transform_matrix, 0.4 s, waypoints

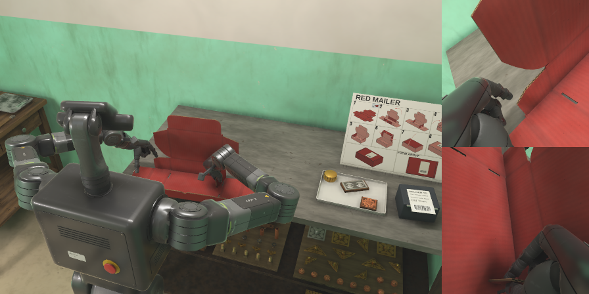R 548 -95 874, 24 -14 -96, 53 85 1, 0, tips 10 30 122, 19 39 121, 7 45 63, -10 43 56, -22 42 50. L 538 206 892, -5 -20 -98, -97 24 0, 72, tips 15 13 123, 16 -105 124, 6 -44 74, -9 -41 66, -22 -39 59. Base. Camera -594 -537 1944, 75 28 -60, 33 -95 -3
right matrix: -0.813 0.532 0.238 0.548 0.512 0.847 -0.143 -0.095 -0.277 0.006 -0.961 0.874; gripper: 0.000; thumb: 0.010 0.030 0.122; index: 0.019 0.039 0.121; middle: 0.007 0.045 0.063; ring: -0.010 0.043 0.056; little: -0.022 0.042 0.050
left matrix: -0.234 -0.971 -0.050 0.538 -0.950 0.240 -0.202 0.206 0.208 0.000 -0.978 0.892; gripper: 0.072; thumb: 0.015 0.013 0.123; index: 0.016 -0.105 0.124; middle: 0.006 -0.044 0.074; ring: -0.009 -0.041 0.066; little: -0.022 -0.039 0.059
base: 0.000 0.000 0.000

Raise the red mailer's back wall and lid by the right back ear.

right matrix: -0.816 0.530 0.229 0.548 0.510 0.848 -0.143 -0.096 -0.270 0.001 -0.963 0.867; thumb: 0.024 0.062 0.108; index: 0.025 0.015 0.104; little: -0.021 0.042 0.050
left matrix: -0.232 -0.972 -0.044 0.517 -0.950 0.236 -0.202 0.216 0.207 -0.005 -0.978 0.894; ring: -0.010 -0.041 0.065; little: -0.021 -0.039 0.059
